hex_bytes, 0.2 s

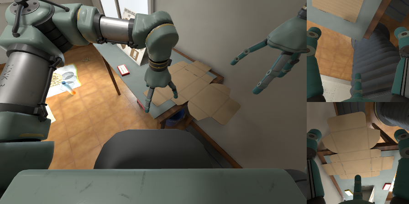R 344 220 276, 0 100 0, -100 0 -1, 142, tips 0 -82 147, 71 41 147, -71 41 147. L 15 346 285, 0 100 0, 100 0 0, 142, tips 0 82 147, 71 -41 147, -71 -41 147. Base. Head 0 54. Camera 494, 0 81 59, 100 0 0

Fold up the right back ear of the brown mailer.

8008008008008008000008008008008008008008008008008008008008008008000008008008008008008008008008007BA59C880800800
